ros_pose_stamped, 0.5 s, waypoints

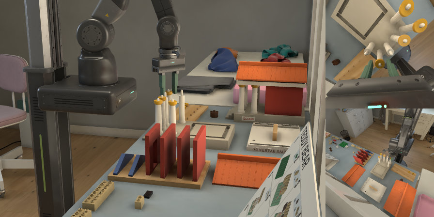R 338 -20 147, -1 0 -100, -66 -75 0, 39. Base. Camera 757 -1552 521, -27 93 -27, 96 27 -1
pose: {position: {x: 0.3383, y: -0.0199, z: 0.1474}, orientation: {x: 0.936, y: -0.353, z: -0.003, w: 0.000}}
gripper: {position: 0.0387}
base: {forward: 0.0000, left: 0.0000, turn_left: 0.000}

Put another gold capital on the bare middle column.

pose: {position: {x: 0.3378, y: -0.0155, z: 0.1928}, orientation: {x: 0.936, y: -0.353, z: -0.003, w: 0.000}}
